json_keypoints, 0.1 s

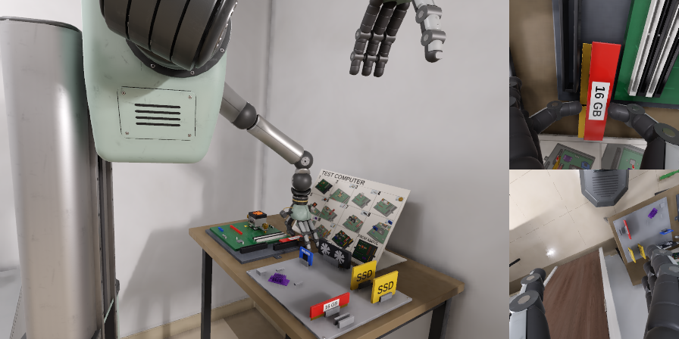R 385 -142 574, 0 0 -100, 0 100 0, 126, tips 0 -75 145, 23 74 147, 0 74 147, -23 74 147. L 503 497 14, 0 1 -100, -36 93 1, 30, tips 0 25 129, 23 -92 137, 0 -22 130, -23 -93 137. Base. Camera 91 -561 482, 21 96 -18, 98 -20 5
{"right": {"points": [385.7, -142.2, 694.0, 385.4, -215.5, 574.1, 385.5, -69.4, 573.9], "thumb": [0.0, -75.3, 145.1], "index": [23.0, 73.6, 146.7], "middle": [0.0, 73.6, 146.7], "ring": [-23.0, 73.6, 146.7]}, "left": {"points": [502.8, 495.9, 133.6, 493.8, 520.4, 13.9, 511.8, 474.1, 13.4], "thumb": [0.0, 25.3, 128.5], "index": [23.0, -92.5, 136.8], "middle": [0.0, -22.1, 130.2], "ring": [-23.0, -92.7, 136.7]}, "base": [0.0, 0.0, 0.000]}

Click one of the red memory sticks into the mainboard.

{"right": {"points": [385.5, -142.4, 694.0, 385.1, -215.6, 574.1, 385.2, -69.5, 574.0]}, "left": {"points": [501.1, 495.6, 142.3, 492.5, 518.6, 22.5, 509.3, 475.4, 22.0], "thumb": [0.0, 24.1, 127.8], "index": [23.0, -93.4, 136.6], "middle": [0.0, -19.9, 129.4], "ring": [-23.0, -92.8, 136.7]}}
